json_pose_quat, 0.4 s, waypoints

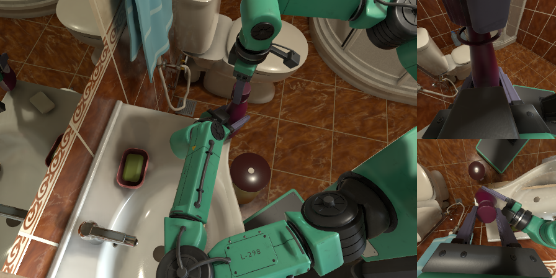R 420 122 241, 0 0 -100, -55 83 0, 41. L 424 105 114, 22 -84 -50, -97 -26 0, 47. Camera 125 449 876, 33 -27 -91, -54 -84 6
{"right": {"position": [0.420, 0.122, 0.241], "rotation": [0.002, 0.290, -0.957, -0.001], "gripper": 0.041}, "left": {"position": [0.424, 0.105, 0.114], "rotation": [0.305, 0.688, -0.527, 0.394], "gripper": 0.047}}

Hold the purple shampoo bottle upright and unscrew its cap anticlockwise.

{"right": {"position": [0.419, 0.121, 0.242], "rotation": [0.002, 0.288, -0.958, -0.001], "gripper": 0.001}, "left": {"position": [0.424, 0.105, 0.115], "gripper": 0.036}}
